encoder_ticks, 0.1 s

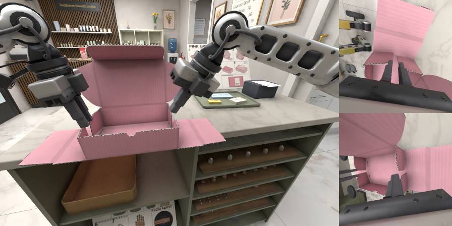R joints 110 46 -82 103 -70 77 -122, 452 -100 970, 25 45 -86, 11 -89 -44, 0. L joints 113 38 -88 89 -67 95 -37, 465 141 951, 5 -19 -98, 100 -1 5, 17. Torso joints 218. Base. Head -12 27. Camera 129 -19 1122, 87 -18 -45, -20 -98 0
3305,2572,1115,3222,1252,2928,662,0,3334,2483,1043,3056,1284,3135,1629,17,218,0,0,2048,1916,2353

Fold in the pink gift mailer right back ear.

3301,2667,1121,3234,1297,2948,584,0,3327,2482,1038,3060,1282,3130,1629,19,218,0,0,2048,1916,2353
